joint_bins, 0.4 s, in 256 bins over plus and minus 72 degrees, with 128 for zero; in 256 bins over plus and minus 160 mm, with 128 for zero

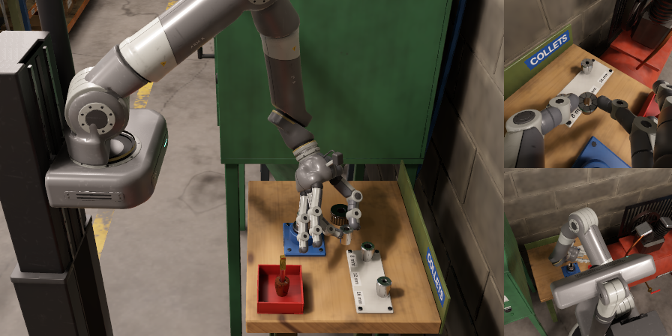R joints -12 47 16 122 -115 68 -126, 571 28 116, 46 -59 -66, -79 -61 -1, 25, tips 0 -25 175, 30 101 174, 0 23 178, -30 103 173. Torso joints 907. Camera 419 -1082 1028, -4 82 -56, 100 5 0

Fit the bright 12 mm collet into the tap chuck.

119 117 137 144 129 135 131 16 128 128 128 128 125 129 128 128 128 128 125 129 127
